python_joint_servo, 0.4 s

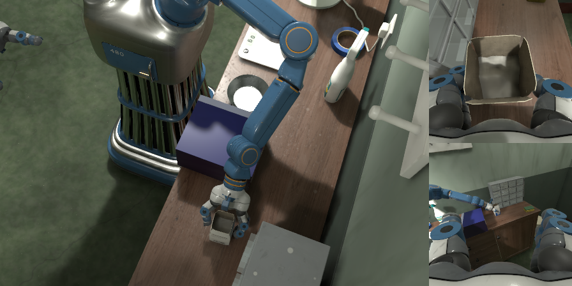R joints 28 25 6 120 74 70 -47, 453 -129 1184, 33 94 -7, 92 -34 -20, 115, tips 0 -72 116, 15 70 117, -15 70 117. L joints -102 -74 -121 93 42 -22 -36, 561 463 872, 74 5 -67, 7 -100 0, 65, tips 0 44 116, 15 -44 117, -15 -43 117. Torso joints 264. Camera 886 531 2117, -40 -13 -91, -36 93 2
right.servo_j([0.488, 0.438, 0.104, 2.087, 1.283, 1.228, -0.827])
right.gripper.move(0.115)
right.move_thumb(0.000, -0.072, 0.116)
right.move_index(0.015, 0.070, 0.117)
right.move_middle(-0.015, 0.070, 0.117)
left.servo_j([-1.778, -1.292, -2.116, 1.616, 0.728, -0.389, -0.624])
left.gripper.move(0.065)
left.move_thumb(0.000, 0.044, 0.116)
left.move_index(0.015, -0.044, 0.117)
left.move_middle(-0.015, -0.043, 0.117)
torso.move(0.264)

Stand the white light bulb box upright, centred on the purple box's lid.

left.gripper.move(0.044)
left.move_thumb(0.000, 0.038, 0.116)
left.move_index(0.015, -0.040, 0.117)
left.move_middle(-0.015, -0.039, 0.117)
